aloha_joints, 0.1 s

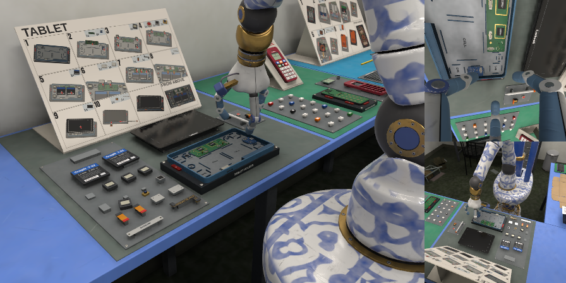R joints -2 19 -19 121 8 28 5, 477 -127 60, 20 -10 -97, 86 -46 23, 68, tips 0 -42 144, 37 21 144, -36 21 144. Torso joints 412. Base. Camera -84 497 419, 65 -61 -45, -68 -73 -1
[-0.028, 0.337, -0.340, 2.106, 0.141, 0.496, 0.095, 0.48, 0.000, -0.042, 0.144, 0.037, 0.021, 0.144, -0.036, 0.021, 0.144, 0.412, 0.000, 0.000, 0.000]

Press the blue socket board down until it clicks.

[-0.024, 0.346, -0.335, 2.109, 0.146, 0.484, 0.091, 0.48, 0.000, -0.042, 0.144, 0.037, 0.021, 0.144, -0.036, 0.021, 0.144, 0.412, 0.000, 0.000, 0.000]
